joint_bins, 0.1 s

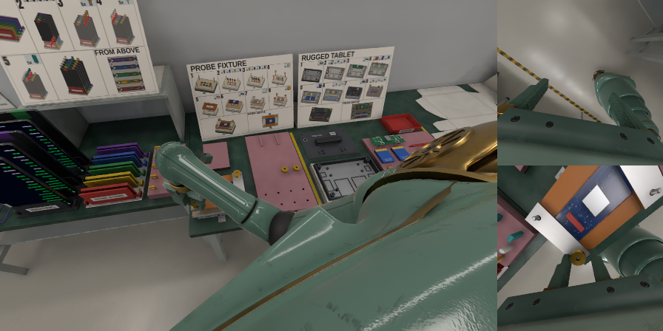R joints 23 -6 -23 96 65 -152 147, 420 -83 74, 0 0 -100, -86 -51 0, 34. L joints -3 112 -22 118 114 -62 40, 321 470 199, 0 0 -100, 0 -100 0, 110. Torso joints 372. Base. Head -38 53. Camera 111 -45 624, 47 -37 -80, -62 -79 0

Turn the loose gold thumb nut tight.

128 128 128 128 128 128 128 91 129 128 127 128 128 128 128 255 128 128 128 128 128 128
